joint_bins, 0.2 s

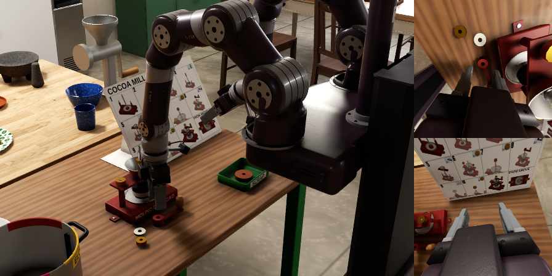R joints -3 31 56 90 0 -44 0, 509 -167 1046, 71 3 -70, 4 -100 0, 70. L joints -2 49 45 74 -2 12 66, 423 178 940, -1 1 -100, 88 -47 -1, 46. Torso joints 943. Base. Camera -499 1088 1786, 57 -69 -45, -77 -64 0

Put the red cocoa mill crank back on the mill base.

128 128 128 128 128 128 128 190 129 135 128 122 124 126 145 126 128 128 128 128
